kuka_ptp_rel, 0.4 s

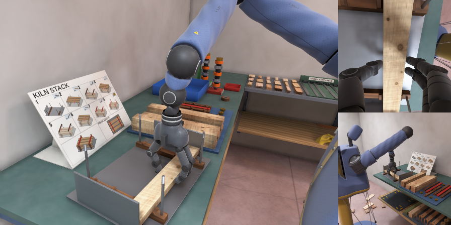R joints 119 5 -116 119 -56 15 13, 548 125 908, -2 0 -100, -99 -16 2, 57, tips 0 -41 176, 15 38 178, -15 38 178. Torso joints 623. Base. Camera 193 617 1372, 55 -74 -39, -79 -61 5

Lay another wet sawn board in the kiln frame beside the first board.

PTP_REL {A1 -0.03, A2 0.01, A3 -0.05, A4 -0.19, A5 -0.02, A6 0.08, A7 -0.19}
GRIP(61.5)
SET_index({index_x 0.0, index_y 1.2, index_z 0.0})
SET_middle({middle_x 0.0, middle_y 1.2, middle_z 0.0})
